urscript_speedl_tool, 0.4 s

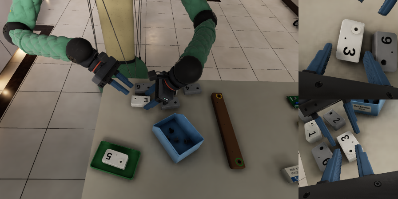R -61 502 423, 78 55 -31, -37 1 -93, 26. L 16 544 403, -57 82 3, 5 -1 100, 58. Camera 569, 3 80 60, 100 -4 0

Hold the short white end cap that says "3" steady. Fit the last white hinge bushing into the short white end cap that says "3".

speedl(in_tool([0.039, -0.001, -0.156, 0.00, 0.00, 0.00]), a=5) # right
rq_move(195) # right
speedl(in_tool([-0.002, 0.003, -0.179, 0.00, 0.00, 0.00]), a=5) # left
rq_move(120) # left
